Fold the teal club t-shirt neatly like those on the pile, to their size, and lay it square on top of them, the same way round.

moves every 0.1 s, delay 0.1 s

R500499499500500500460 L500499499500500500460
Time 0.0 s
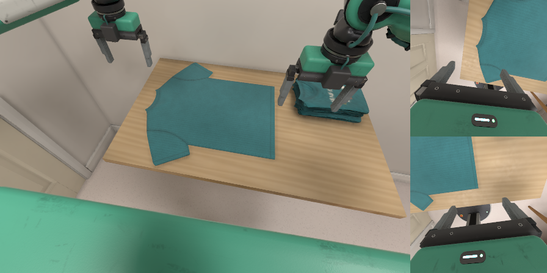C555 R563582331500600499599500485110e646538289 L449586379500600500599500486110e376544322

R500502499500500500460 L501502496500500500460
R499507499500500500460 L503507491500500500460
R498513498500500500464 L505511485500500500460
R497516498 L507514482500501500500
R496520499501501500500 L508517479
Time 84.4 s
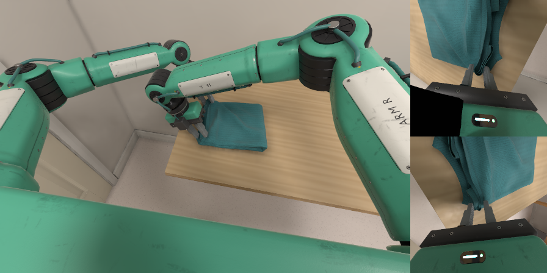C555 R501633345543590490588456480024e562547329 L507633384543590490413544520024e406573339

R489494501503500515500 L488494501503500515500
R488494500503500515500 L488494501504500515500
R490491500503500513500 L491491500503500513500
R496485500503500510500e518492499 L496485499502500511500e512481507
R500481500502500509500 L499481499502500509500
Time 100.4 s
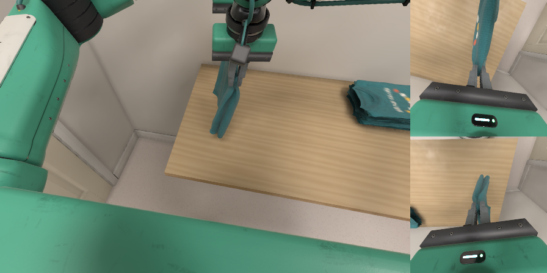C555 R522575343500599513400500499008e611511308 L522575383500599485400500499007e440536347

R507498500500489499500 L491498499499489500500
R507498500500489499500 L491498499499489500500
R507499501499488500500 L491498499499488500500
R507499502499487500500 L490498498499487500500
R507498503499487499500 L489498498499487500500e489498499
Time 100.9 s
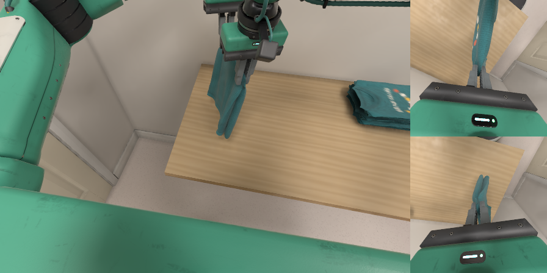C555 R526575344497599511403500478008e616515307 L517575383504599484403500478007e434537347

R507498503499487499500 L489498497499486500500
R507498503499486500500 L489497497499486500500
R507498504499485500500 L489498496499486499500
R507498505499485499500 L488498496499485499500
R506498506499485499500 L487498495499485500500
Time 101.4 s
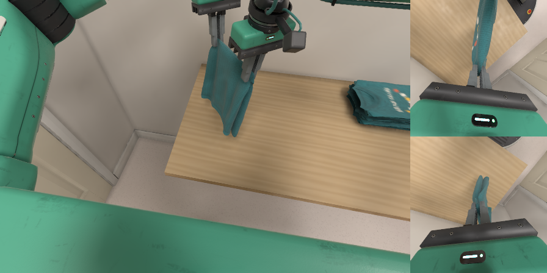C555 R530574347496600508412500453008e619518307 L511574382509598484412501453007e425536345

R506498506499485499500e502505501 L488498495499485500500
R506498507499484499500e500504502 L488498494499484499500
R505498508499484499500 L488497493499484499500
R504498508499484499500 L487497493499484499500e483497495
R503498509499483499500 L488498493498483499500
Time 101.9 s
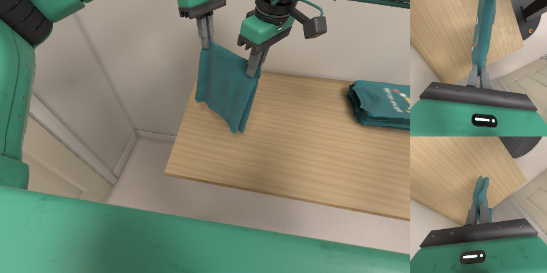C555 R533574351495600505429500430007e619521308 L505574379515598486429501429007e415536343

R503498510499483499500 L488498492499483499500
R502498511500483499500 L488497491499483499500
R501498511500483499500 L488497491499482499500
R500498511499483498500 L488497491499483499500
R499498512499482498500 L489498490500483499500
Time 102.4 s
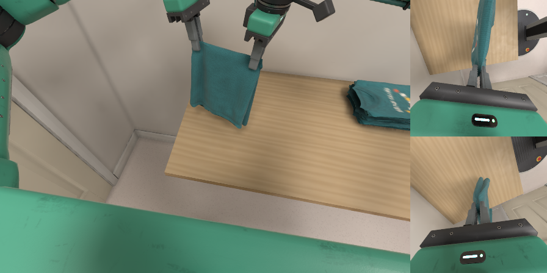C555 R534573358496600502455500411007e617524311 L499573375521597490456500410007e404536339

R498498512500482499500 L489498490500482499500e482497491
R497498513500482499500 L489498490499482499500e483497491
R496498513500482498500 L490497489499483499500e484498491
R495498514500482498500 L491498489500482499500e485498491
R493498514500482498500 L491497489500482499500e485498491
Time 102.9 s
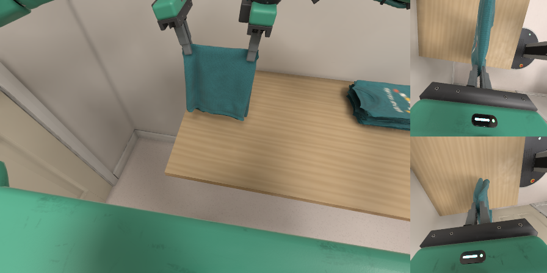C555 R533572365499600500488500401007e610525315 L493572370526597497487500401007e394534333

R492498513500483499500 L491497489500482498500e486498491
R492498513501482499500 L492497489500482498500
R491497513501483499500 L493498490500483499500
R490497514501483498500 L494498490500483499500
R489498514501483498500 L494498490500483499500
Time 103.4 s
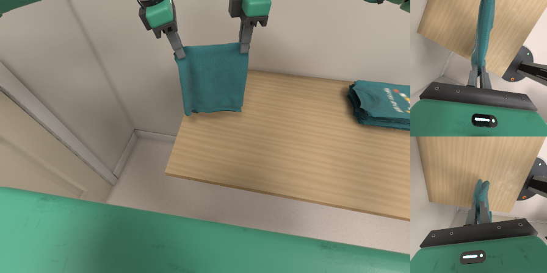C555 R528571373501600500520500402007e601526319 L489572365528596506521500402007e387533328

R488498513501483499500 L494498490500483499500
R487498512500483499500 L495498491500483499500
R486498511501483498500 L496498491500483499500e494494494
R485499512501483499500 L496497491501483499500
R485498511501484499500 L496497492501484499500
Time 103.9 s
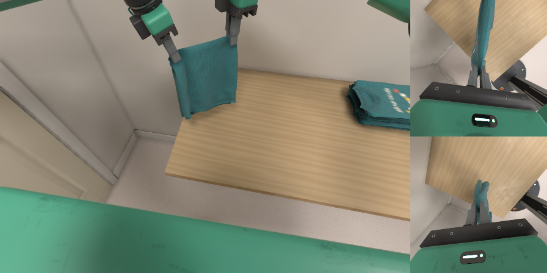C555 R520571381503600502551500414007e590527323 L486571360527595516551500414007e383531324

R485498511501484499500 L497498492501484499500
R484498510502484499500 L497498493501484499500
R483498509502485499500 L498497493501485499500
R483498509501485499500 L498498494501485500500
R483498508501485499500 L498498495501485500500
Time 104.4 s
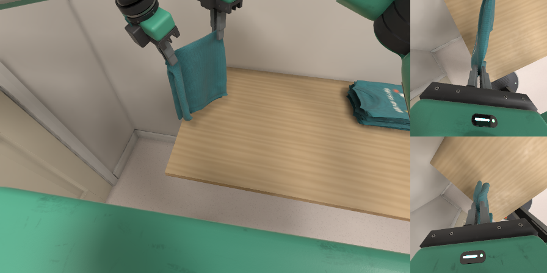C555 R511570387504600504573500432007e578528325 L484570357523594525573500432007e382528323

R484498508502486500500 L498498495500486499500e502492498
R484498507502487500500 L499497495501487499500e502493499
R483498506501487499500 L499497496501487500500e503495501
R483498505501487499500 L499498497501487500500e504496502
R483498505502487500500 L498498497501487500500
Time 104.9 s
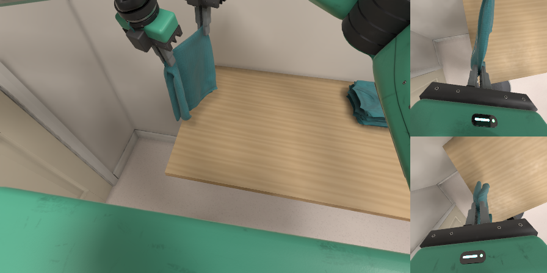C555 R501570391504600506588499453007e567528326 L483570356516594531588500453006e383525322

R484498505502488500500 L499498497501488500500
R485498504501488500500 L499498497501489499500
R485498503501489500500 L499498498501489499500
R486498503502490500500 L499498499501489500500
R487499503502490500500 L500498499500490500500
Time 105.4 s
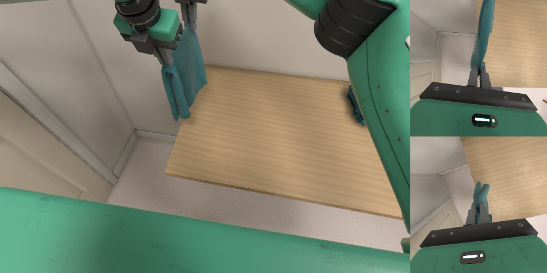C555 R492569394503600509596500473007e558529326 L482570355510593536596500474006e385523323

R488499502501491500500 L500498498500492500500
R493499500501495500500 L500498498501495500500
hold
L501499498
hold
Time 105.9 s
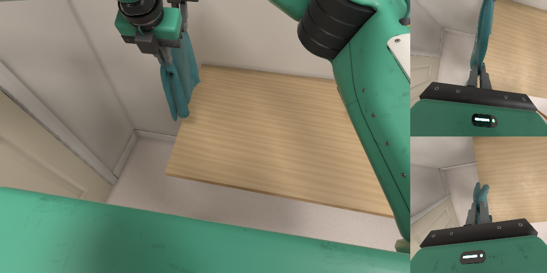C555 R488569395502599510599500483007e554529325 L481569355507593537599500484006e386522323

hold
hold
hold
hold
hold
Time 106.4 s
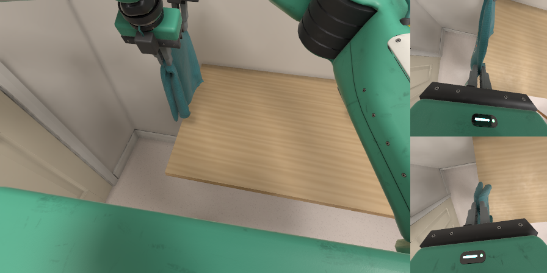C555 R488569395502599510599500483007e554529325 L481569355507593537599500483006e386522323

hold
hold
hold
hold
B501497500
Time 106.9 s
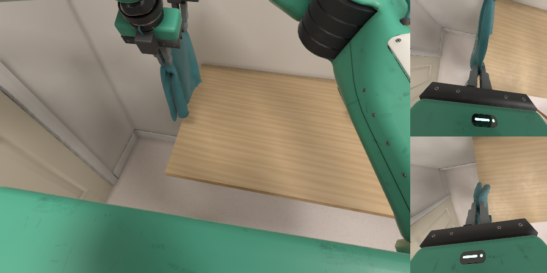C555 R488569395502599510599500483007e554529325 L481569355507593537599500483006e386522323

B502492500
B503484500
B505477500
B506470500
B507464500
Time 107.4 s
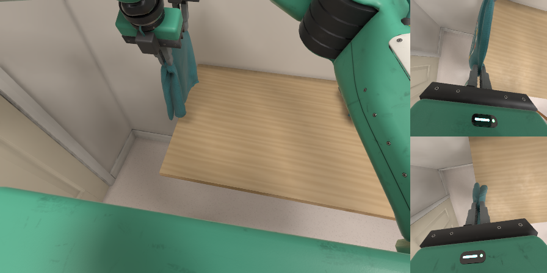C555 R488569395502599510599500483007e557529325 L482569355507593537599500483006e389522324

B509458500
B511452500
B511447500
B512442500
B513438499
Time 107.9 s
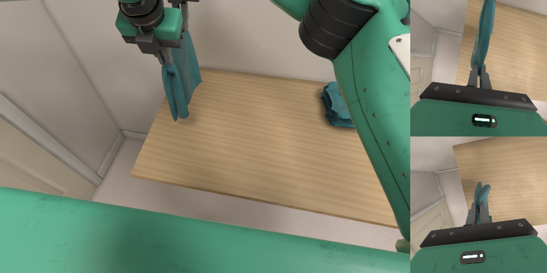C555 R488569395502599510599500483007e558529325 L482569355507593537599500483006e390522324

B514435499
B514433500
R500499499 B515430500
B515430500
B515429500
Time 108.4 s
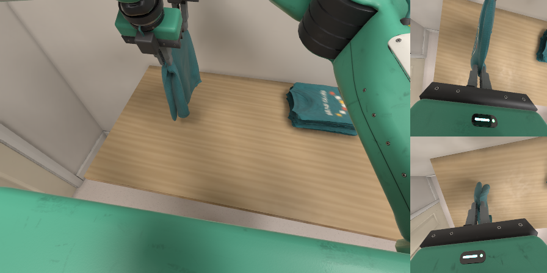C555 R488569395502599510599500483007e558529326 L481569355507593537599500483006e390522324

B515429500
B515431499
B514432499
B514435500
B513439500
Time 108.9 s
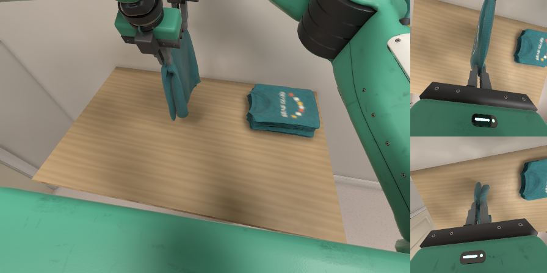C555 R488569395502599510599500483007e557529325 L481569355506593537599500483006e389522323

B512443500
B511447500
B510452500
B509458500
B508463500
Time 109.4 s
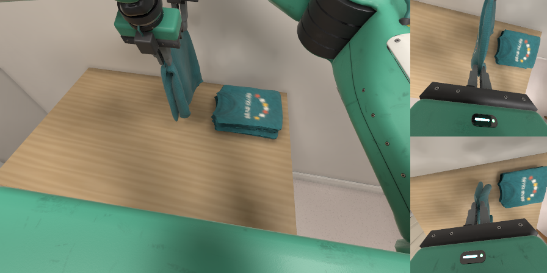C555 R487569395502599510599500483007e555529325 L481569355506593537599500483006e387522323

B506470500
B505477500
B503484500
B502491500
hold
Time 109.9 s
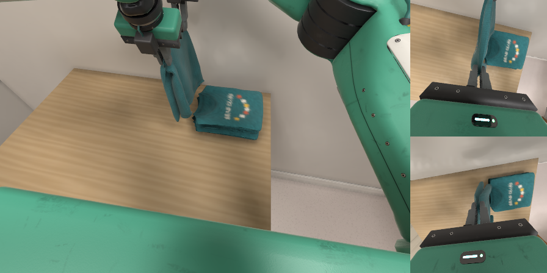C555 R487569395502599510599500483007e553529325 L481569355506593537599500483006e385522323

hold
hold
hold
hold
hold
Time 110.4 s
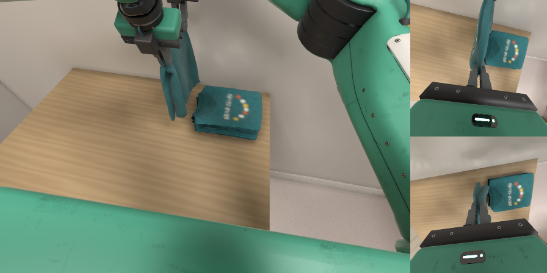C555 R488569395502599510599500483007e554529325 L481569355507593537599500483006e386522323

hold
hold
hold
hold
hold
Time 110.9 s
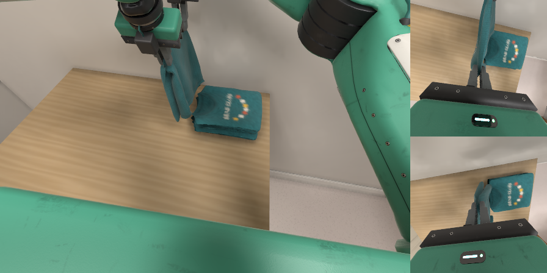C555 R488569395502599510599500483007e554529325 L481569355507593537599500483006e386522323

hold
L501499499
hold
hold
hold
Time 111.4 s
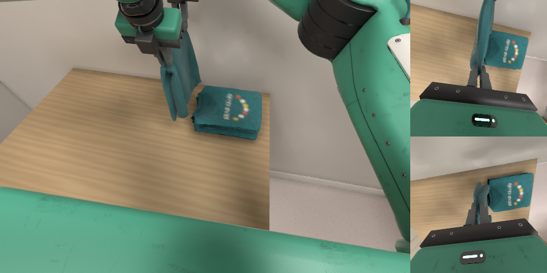C555 R488569395502599510599500483007e554529325 L481569355507593537599500483006e386522324

hold
hold
hold
hold
hold
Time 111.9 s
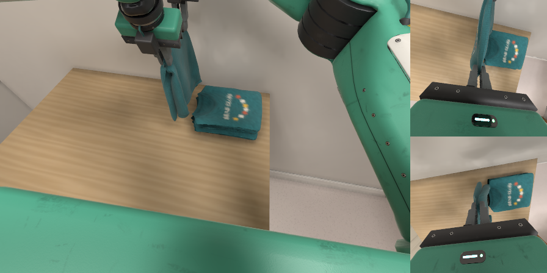C555 R488569395502599510599500483007e554529325 L481569355507593537599500483006e386522324

hold
hold
hold
hold
hold
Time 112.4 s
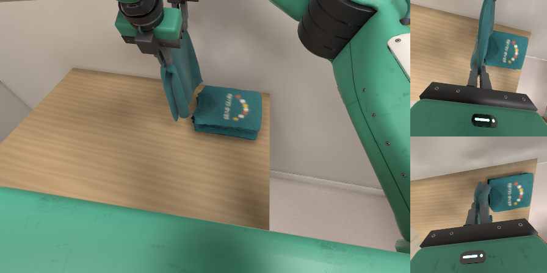C555 R488569395502599510599500483007e554529325 L481569355507593537599500483006e386522324

hold
hold
hold
hold
hold
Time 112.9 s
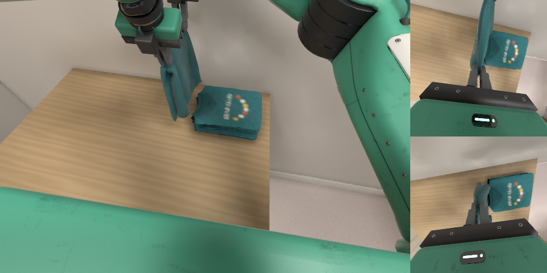C555 R488569395502599510599500483007e554529325 L481569355507593537599500483006e386522324

hold
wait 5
R501502498 L501502499
R502505499 L502505501
R502508500 L502507501500499501500
R503508501500499501500 L502507501
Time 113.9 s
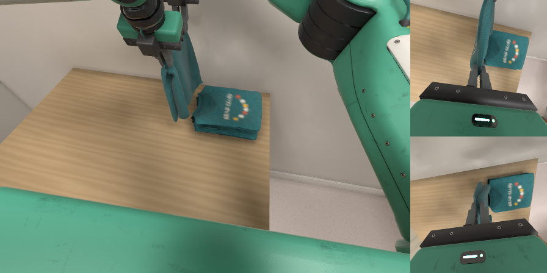C555 R488571396502599511599500483007e554530326 L481572356506593537599500484006e387523324

R503508500 L503508501500500501500
R503509500 L504508500
R504509500501500501500 L504509500500500502500
R505509501501500502500 L505509500
R507509501501500503500 L507509500501500502500
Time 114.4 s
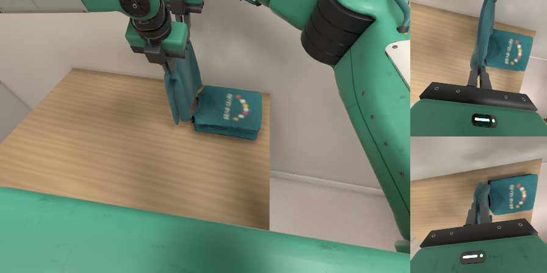C555 R490577397500599511599502483007e558533327 L483577357504593537599503484006e389524327

R508509500 L508508500501500502500
R511508499500500503500 L510508499501500503500
R514507498501500504500 L513508498501500504500
R516506498501500504500 L516506498501500504500
R517504497501499504500 L518504497501500504500
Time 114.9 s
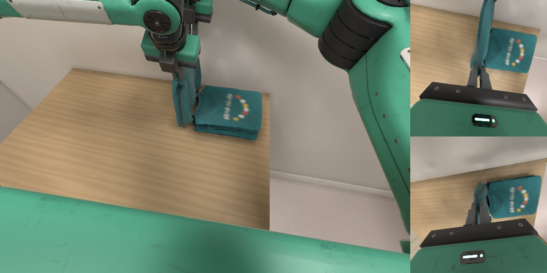C555 R495582397494599512598508483007e568536328 L489582357498592538598509483006e397524332

R517503496501499505500 L518502496501499505500e526492511
R519501496501500506500 L518501495501499505500e528491510
R520501496501500506500 L519501495501500505500e529492509
R520502496501500506500 L519503496501500506500e531496510
R519504496501500506500 L520504496501500506500e533497510
